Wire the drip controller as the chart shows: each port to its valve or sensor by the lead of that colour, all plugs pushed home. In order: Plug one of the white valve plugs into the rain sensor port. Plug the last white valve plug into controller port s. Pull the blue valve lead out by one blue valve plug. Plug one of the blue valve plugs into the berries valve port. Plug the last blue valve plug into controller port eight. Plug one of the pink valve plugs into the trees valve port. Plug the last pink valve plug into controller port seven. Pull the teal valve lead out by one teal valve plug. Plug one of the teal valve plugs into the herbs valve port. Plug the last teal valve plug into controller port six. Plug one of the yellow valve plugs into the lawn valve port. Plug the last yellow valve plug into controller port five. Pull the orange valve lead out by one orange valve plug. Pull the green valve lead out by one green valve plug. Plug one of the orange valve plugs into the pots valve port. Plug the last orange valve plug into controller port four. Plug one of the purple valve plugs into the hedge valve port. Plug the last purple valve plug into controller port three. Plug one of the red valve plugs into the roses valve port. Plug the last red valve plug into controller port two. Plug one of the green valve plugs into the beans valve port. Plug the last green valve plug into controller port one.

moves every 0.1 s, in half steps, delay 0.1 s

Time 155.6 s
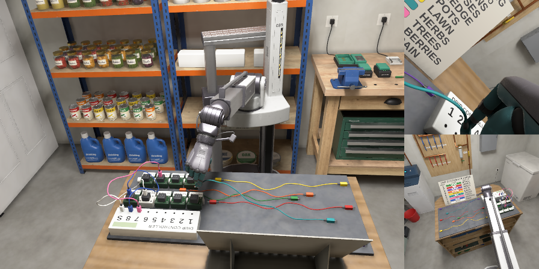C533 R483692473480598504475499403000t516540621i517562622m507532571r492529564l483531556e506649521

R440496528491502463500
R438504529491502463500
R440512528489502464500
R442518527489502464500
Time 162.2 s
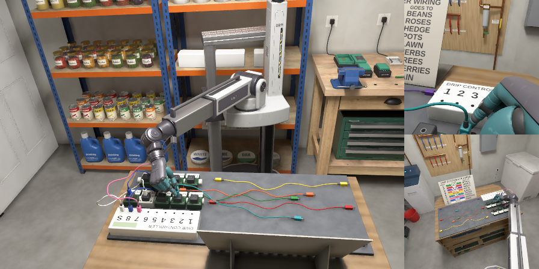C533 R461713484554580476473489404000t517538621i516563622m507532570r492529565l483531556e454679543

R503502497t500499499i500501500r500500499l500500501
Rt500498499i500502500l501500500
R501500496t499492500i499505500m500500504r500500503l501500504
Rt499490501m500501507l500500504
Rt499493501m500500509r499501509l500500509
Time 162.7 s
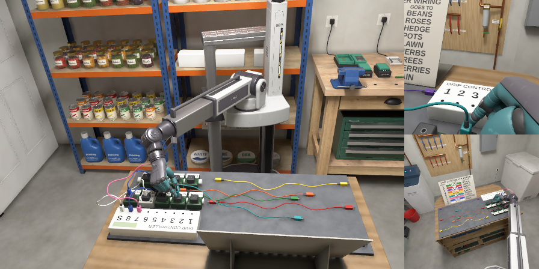C533 R461713484554581476473489404000t517535620i517565622m507532571r492529565l483531557e454679543

Rt499497501i499500500m500503510l500500505
Ri499498500m500502506r499501504l500501508
Rm500503506r500501503l500501506
Rr500501503l500501506
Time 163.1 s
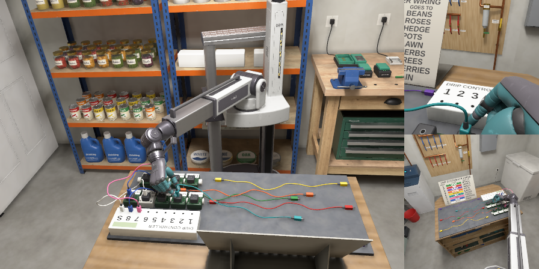C533 R461713484554581476473489404008t516528622i515568622m507534582r491530574l483531565e454679542

R499498498t500501500i500503500m499502504r500501503l500501504
R496484501i500500501
R493464505
R499434504
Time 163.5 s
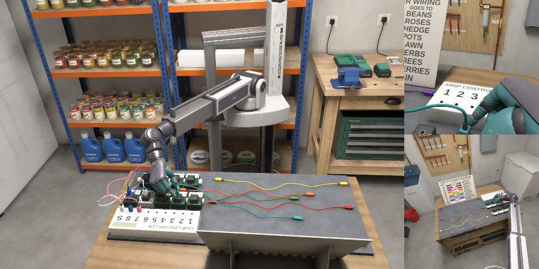C533 R461712484554581476473489404009t516529622i515568623m506537586r491531578l482532570e454677543

R513416502t500504499i500498500
R549426493t500512497i501489498m501498497r500499497l501500498
R583448483502500499500t499500500i500499500m501500500r500500499l500501501
R602468476m500500501r499500500
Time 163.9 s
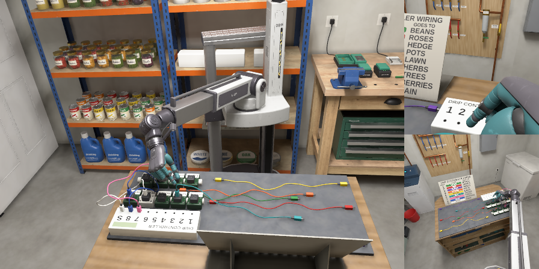C533 R464697484554581476473489404003t515533621i515564623m506536586r491531578l482532570e457665543

R605480473502502499500r500500501
R607490472504502499500t500497501
R608496474
R608498474502500499500
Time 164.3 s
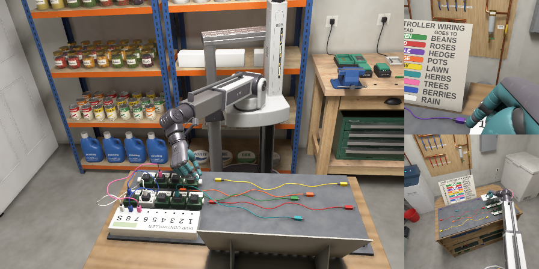C533 R486692479554581477472491404006t514530622i515565623m506536587r491531579l482533570e476660539

R608498474502500499500
R607500472504500499500
R607504472504502499500
R607508472
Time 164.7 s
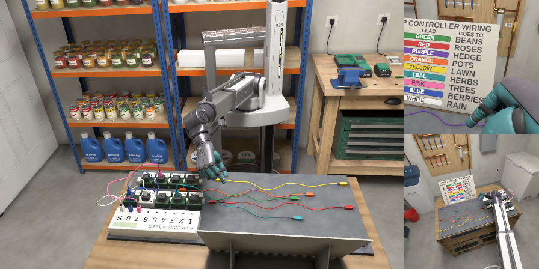C533 R509691474554581479472494404006t515530622i515565623m506536587r491531579l482533570e496659535

R605512473502500499500
R603518474504500501500
R603526474
R599536473502502499500
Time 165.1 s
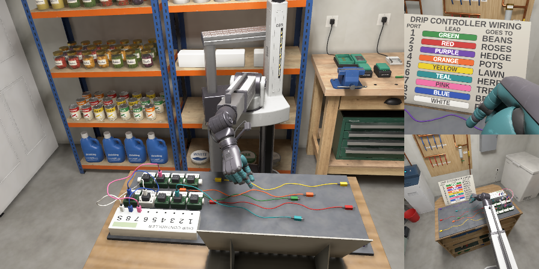C533 R531694469554582480471496404006t515530622i515565623m506536587r491531579l482533570e515661530

R594548472502502499500
R585562476504500499500
R573572478504500499500
R557578482
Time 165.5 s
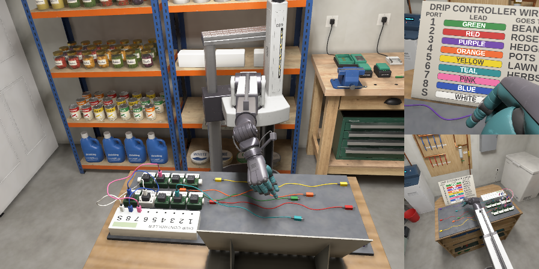C533 R551704464554582482470498405006t515530622i515565623m506536587r491531579l482533570e532668525

R544578486502502499500
R528562490
R519540493502502499500
R508518497
